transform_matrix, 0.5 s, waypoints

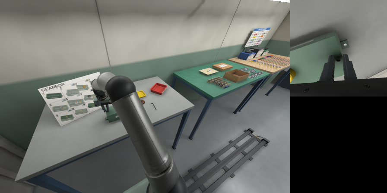R 620 134 95, 0 0 -100, 25 97 0, 16. Base. Camera 10 112 651, 70 -35 -62, -45 -90 0
matrix: -0.968 0.250 0.001 0.620 0.250 0.968 0.003 0.134 0.000 0.003 -1.000 0.095; gripper: 0.016
base: 0.000 0.000 0.000

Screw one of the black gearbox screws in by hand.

matrix: -0.598 -0.802 -0.001 0.620 -0.802 0.598 0.002 0.134 -0.001 0.002 -1.000 0.095
